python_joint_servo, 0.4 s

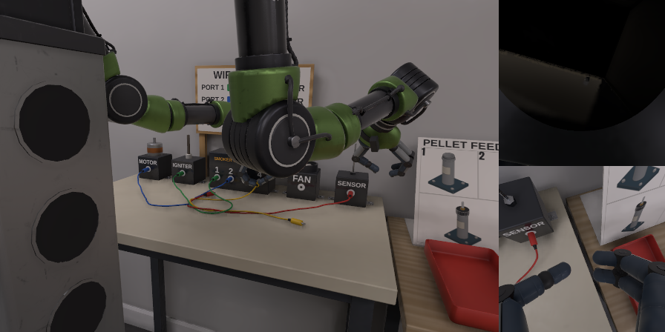R joints 36 -1 110 42 -93 65, 504 -420 133, 48 -23 -85, -27 -96 11, 24, tips 0 -21 129, 12 21 131, -12 20 131. L joints -25 21 69 32 -64 117, 577 -65 34, 8 2 -100, 20 -98 -1, 3, tips 0 10 126, 12 -11 131, -12 -10 130. Torso joints 691. Base. Camera -303 -366 312, 91 34 -22, 35 -93 2
right.servo_j([0.626, -0.024, 1.924, 0.737, -1.630, 1.140])
right.gripper.move(0.024)
right.move_thumb(0.000, -0.021, 0.129)
right.move_index(0.012, 0.021, 0.131)
right.move_middle(-0.012, 0.020, 0.131)
left.servo_j([-0.444, 0.369, 1.200, 0.554, -1.121, 2.049])
left.gripper.move(0.003)
left.move_thumb(0.000, 0.010, 0.126)
left.move_index(0.012, -0.011, 0.131)
left.move_middle(-0.012, -0.010, 0.130)
torso.move(0.691)
base.move(0.000, 0.000, 0.000)

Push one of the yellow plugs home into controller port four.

right.servo_j([0.626, -0.023, 1.922, 0.737, -1.629, 1.140])
right.move_thumb(0.000, -0.022, 0.129)
right.move_middle(-0.012, 0.021, 0.131)
left.servo_j([-0.445, 0.367, 1.205, 0.552, -1.119, 2.051])
left.gripper.move(0.024)
left.move_thumb(0.000, 0.022, 0.130)
left.move_index(0.012, -0.021, 0.131)
left.move_middle(-0.012, -0.021, 0.131)
